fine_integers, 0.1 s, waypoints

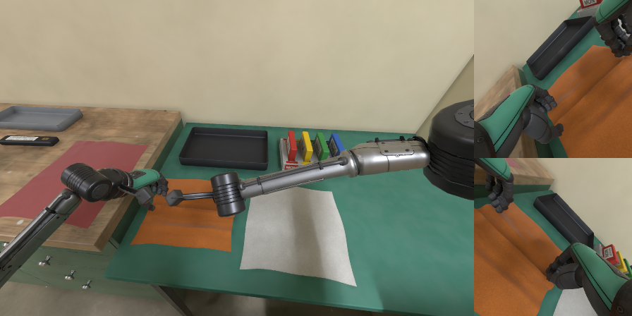R 426 76 886, 1 -1 -100, 99 17 1, 0, tips 14 41 125, 21 50 125, 4 50 125, -13 51 122, -27 52 110. L 430 274 887, 2 1 -100, -98 20 -2, 36, tips 15 -21 124, 21 -72 126, 4 -72 125, -12 -73 121, -28 -74 109. Base. Head 6 38. Camera 120 9 1351, 73 8 -67, 10 -100 -1
42605,7614,88602,20123,23889,-49,0,1399,4097,12476,2088,5000,12544,371,5020,12543,-1258,5092,12152,-2730,5235,10958,42983,27437,88669,-19729,24139,-124,3641,1505,-2091,12407,2116,-7238,12566,401,-7225,12516,-1228,-7308,12121,-2789,-7442,10927,0,0,0,994,6614

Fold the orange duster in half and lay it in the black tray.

42382,7499,88668,20134,23870,-101,0,1501,3556,12424,2193,5815,12650,371,5922,12644,-1258,5692,12152,-2930,6041,10957,42728,27569,88734,-19736,24168,-92,3101,1506,-2659,12357,2116,-6944,12566,404,-7173,12533,-1228,-6810,12121,-2789,-7097,10927,-15,22,2,978,6584
